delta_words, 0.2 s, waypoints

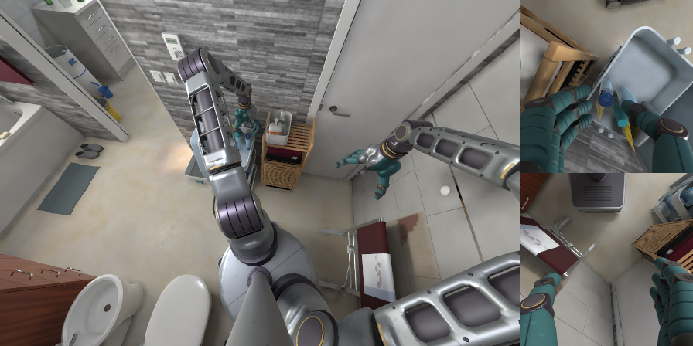R 511 804 378, 0 100 0, -56 0 83, 202, tips 0 -119 232, 37 116 235, 0 116 235, -37 116 235. L -93 1014 859, 0 100 -1, -92 -1 -40, 64, tips 0 48 232, 37 -45 235, 0 -45 235, -37 -45 235. Camera 1923, 0 89 45, 100 0 0

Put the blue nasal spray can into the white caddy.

R right 0 L left 1 down 18 tipaway 0t500500500i500500500m500500500r500500500
